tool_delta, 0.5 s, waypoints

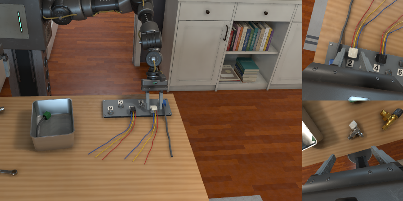R -570 731 1114, 0 100 0, -100 0 -6, 110. L 82 875 1150, 7 88 -47, -99 0 -14, 44. Camera 913, 5 59 81, 100 -8 0

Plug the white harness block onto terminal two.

R500500500 L521501481500464500500
